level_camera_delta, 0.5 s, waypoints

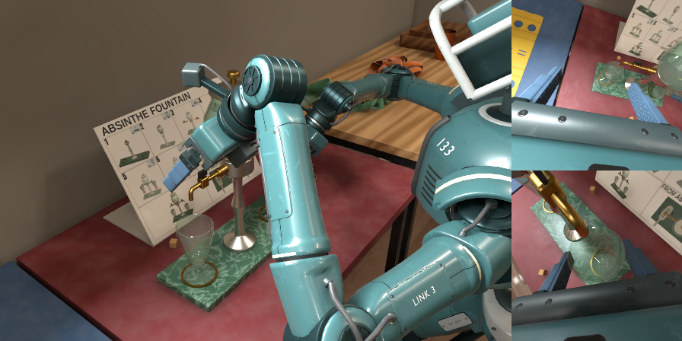R 45 555 958, -65 70 -28, -39 1 92, 75. L -92 350 611, -53 75 39, 58 -2 82, 102. Base. Camera 709, -1 51 86, 100 1 0

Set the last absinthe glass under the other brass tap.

R492501496500500500490 L500500500 B500500500
